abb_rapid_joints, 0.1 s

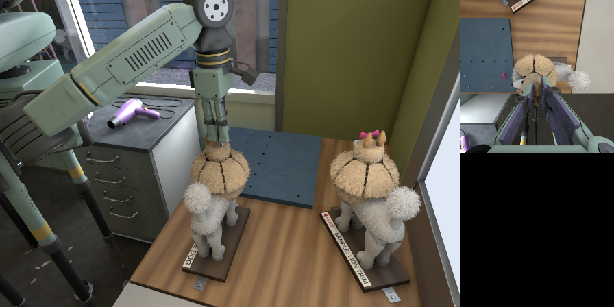R joints 74 115 -66 86 -65 113 45, 658 -207 312, 0 0 -100, -38 -92 1, 14. Torso joints 619. Base. Camera 664 -747 631, 2 82 -57, 100 -7 -7
MoveAbsJ [74.0,115.0,-66.5,85.7,-64.9,113.3,44.5], vmax, fine, tool0;
g_MoveTo 13.6;
Set_torso [619.2];
Set_base [0.0,0.0,0.0];

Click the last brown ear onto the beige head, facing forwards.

MoveAbsJ [74.0,114.8,-66.6,85.6,-65.1,113.2,44.4], vmax, fine, tool0;
g_MoveTo 10.0;
Set_base [0.1,0.0,0.0];
